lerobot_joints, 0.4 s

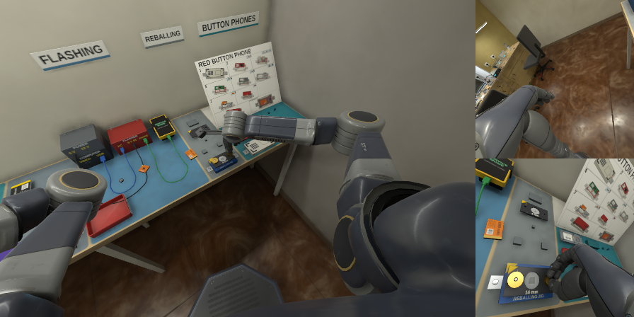R joints 36 78 -96 91 46 -73 76, 554 -142 53, -7 2 -100, 97 -22 -7, 0, tips 12 40 123, 23 52 123, 7 57 123, -10 40 66, -22 39 59. L joints 9 74 48 129 -106 -96 4, 112 466 251, 2 1 -100, 77 -64 1, 96, tips 15 12 123, 21 -106 124, 4 -106 125, -13 -107 122, -28 -104 102. Torso joints 557. Base. Head -19 52. Camera 100 -23 592, 59 -20 -78, -32 -95 0
{"right_j1.pos": 35.7, "right_j2.pos": 77.6, "right_j3.pos": -96.5, "right_j4.pos": 90.6, "right_j5.pos": 45.8, "right_j6.pos": -73.1, "right_j7.pos": 75.7, "right_grip.pos": 0, "right_thumb_x.pos": 12.4, "right_thumb_y.pos": 39.6, "right_thumb_z.pos": 123.0, "right_index_x.pos": 22.9, "right_index_y.pos": 51.7, "right_index_z.pos": 123.2, "right_middle_x.pos": 6.7, "right_middle_y.pos": 57.1, "right_middle_z.pos": 123.4, "right_ring_x.pos": -9.8, "right_ring_y.pos": 40.3, "right_ring_z.pos": 65.7, "right_little_x.pos": -21.6, "right_little_y.pos": 39.2, "right_little_z.pos": 59.5, "left_j1.pos": 8.5, "left_j2.pos": 73.7, "left_j3.pos": 48.4, "left_j4.pos": 128.6, "left_j5.pos": -105.5, "left_j6.pos": -95.8, "left_j7.pos": 3.9, "left_grip.pos": 100, "left_thumb_x.pos": 15.0, "left_thumb_y.pos": 12.0, "left_thumb_z.pos": 123.1, "left_index_x.pos": 21.1, "left_index_y.pos": -105.7, "left_index_z.pos": 124.2, "left_middle_x.pos": 4.0, "left_middle_y.pos": -106.2, "left_middle_z.pos": 125.3, "left_ring_x.pos": -12.5, "left_ring_y.pos": -106.9, "left_ring_z.pos": 121.5, "left_little_x.pos": -28.1, "left_little_y.pos": -104.4, "left_little_z.pos": 102.2, "t1.pos": 557.0, "forward.pos": 0.0, "left.pos": 0.0, "turn_left.pos": 0.0, "pan.pos": -18.9, "tilt.pos": 51.6}

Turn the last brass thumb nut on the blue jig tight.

{"right_j1.pos": 28.4, "right_j2.pos": 75.2, "right_j3.pos": -95.5, "right_j4.pos": 85.8, "right_j5.pos": 43.9, "right_j6.pos": -88.0, "right_j7.pos": 99.0, "right_grip.pos": 0, "right_thumb_x.pos": 15.9, "right_thumb_y.pos": 46.9, "right_thumb_z.pos": 121.6, "right_index_x.pos": 23.3, "right_index_y.pos": 53.1, "right_index_z.pos": 123.9, "right_middle_x.pos": 5.6, "right_middle_y.pos": 56.0, "right_middle_z.pos": 123.9, "right_ring_x.pos": -9.8, "right_ring_y.pos": 40.3, "right_ring_z.pos": 62.7, "right_little_x.pos": -20.6, "right_little_y.pos": 39.3, "right_little_z.pos": 56.5, "left_j1.pos": 8.6, "left_j2.pos": 74.3, "left_j3.pos": 47.6, "left_j4.pos": 128.5, "left_j5.pos": -106.3, "left_j6.pos": -96.0, "left_j7.pos": 3.6, "left_grip.pos": 100, "left_thumb_x.pos": 15.0, "left_thumb_y.pos": 12.0, "left_thumb_z.pos": 123.1, "left_index_x.pos": 21.1, "left_index_y.pos": -105.7, "left_index_z.pos": 124.2, "left_middle_x.pos": 4.0, "left_middle_y.pos": -106.2, "left_middle_z.pos": 125.3, "left_ring_x.pos": -12.5, "left_ring_y.pos": -106.9, "left_ring_z.pos": 121.5, "left_little_x.pos": -28.1, "left_little_y.pos": -104.4, "left_little_z.pos": 102.2, "t1.pos": 554.6, "forward.pos": 0.1, "left.pos": 0.0, "turn_left.pos": 0.0, "pan.pos": -18.8, "tilt.pos": 51.6}
